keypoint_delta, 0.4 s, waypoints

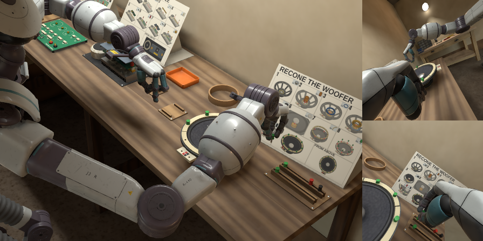R 332 988 1243, 5 100 5, 69 -7 72, 2, tips 22 50 152, 34 68 154, 9 76 154. L -62 1003 1464, 20 94 -28, -77 33 55, 0, tips 29 -54 100, 26 -60 154, 8 -55 93. Base. Camera 1172, 2 60 80, 100 -3 0

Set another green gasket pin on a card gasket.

R386500517500500503489501501t500507498i499498499m500497499 L500500500500500501500500501t501499500i500500500m500500500 B500500500
